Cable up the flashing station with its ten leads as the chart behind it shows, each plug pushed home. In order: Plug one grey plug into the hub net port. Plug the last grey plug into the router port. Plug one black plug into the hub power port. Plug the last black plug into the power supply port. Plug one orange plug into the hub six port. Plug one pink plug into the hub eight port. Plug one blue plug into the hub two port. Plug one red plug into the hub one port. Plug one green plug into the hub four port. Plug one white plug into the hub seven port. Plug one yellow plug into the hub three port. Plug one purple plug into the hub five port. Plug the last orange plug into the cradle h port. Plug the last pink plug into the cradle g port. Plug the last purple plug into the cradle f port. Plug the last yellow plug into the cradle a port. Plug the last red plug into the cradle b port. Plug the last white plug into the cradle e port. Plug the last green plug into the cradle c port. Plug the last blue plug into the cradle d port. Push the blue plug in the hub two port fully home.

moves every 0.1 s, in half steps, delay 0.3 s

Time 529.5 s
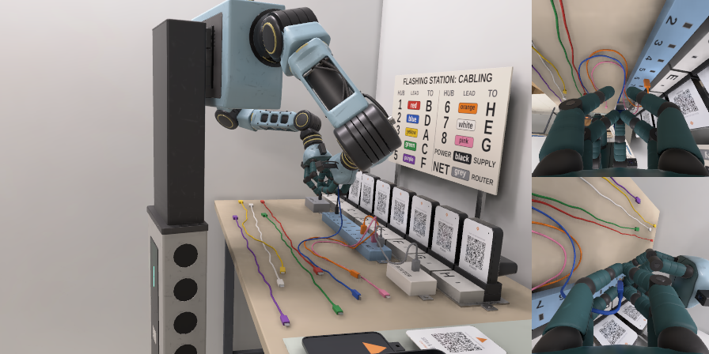C510 R544561560469565569475424560000t519498631i519507633m481509631r481491631e545516447 L545565571524582448591500541014t518515631i519485631m481492629r481508629e469515643

Rm500462471
hold
Lm500514492r500486492
Lm500507497r500493497
Lm500499500r500501500
Lt500503500i500497500m500497500r500503500
Lt500505500i500495500m500495500r500505500
Lt500512500i500488500m500485501r500515501
Lt500510500m500485502r500516502
Lm500487502
Lm500492501r500508501
hold
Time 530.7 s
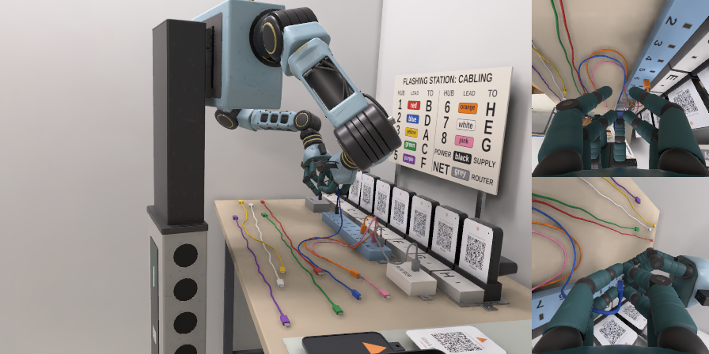C510 R544561560469565569475424560000t519498631i519507633m481509631r481491631e545516447 L545565571524582448591500541025t518521631i519480631m481487629r481513629e469515643

hold
L497496503
L495492509
L489486520r500501500
L484480529
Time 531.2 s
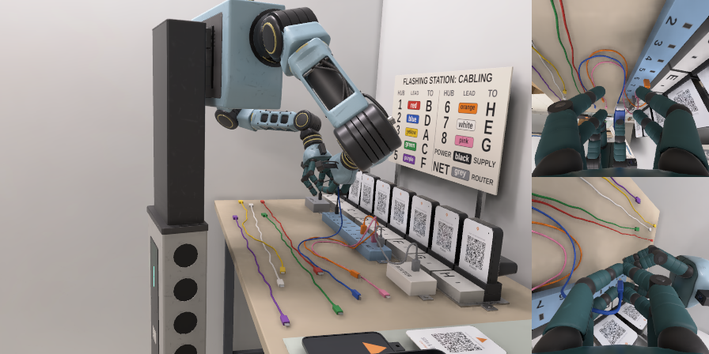C510 R544561560469565569475424560000t519498631i519507633m481509631r481491631e545516447 L545565571524582448591500541039t518528631i519472631m481473631r481526631e469515643

R499500504497500497500 L482478543
R500500511491502497500 L483482556501500501500
R502500524481504494500 L491496577501498501500
R507498537471506490500 L499510598503498503500
R509498546461508486500 L504524613504496504500
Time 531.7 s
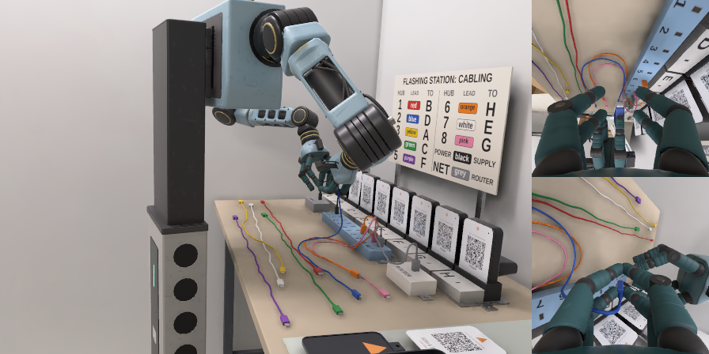C510 R544562560470566569475425561000t519498631i519507633m481509631r481491631e545516447 L543562577524582448591499541039t518528631i519472631m481473631r481527631e466512646

R509498552457510484500 L507530624506496503500
R510498553456512483500 L508534628506496503500
R510498553456512483500 L508534628506496503500
R510498553456512483500 L508534628506496503500
R510498553456510483500 L508532626507496504500
